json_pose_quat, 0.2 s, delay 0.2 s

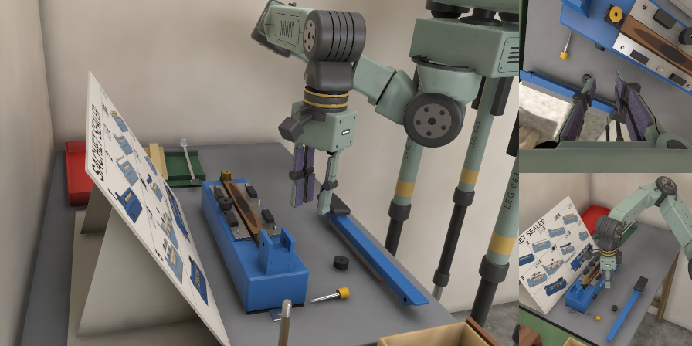R 572 90 877, 0 0 -100, 27 -96 0, 31. Base. Camera 986 619 1201, -47 -79 -40, -87 48 7
{"arm": {"position": [0.572, 0.090, 0.877], "rotation": [0.002, -0.991, -0.137, 0.001], "gripper": 0.031}, "base": [0.000, 0.000, 0.000]}

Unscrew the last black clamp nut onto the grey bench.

{"arm": {"position": [0.620, 0.043, 0.878], "rotation": [-0.001, -0.948, 0.319, 0.002]}}
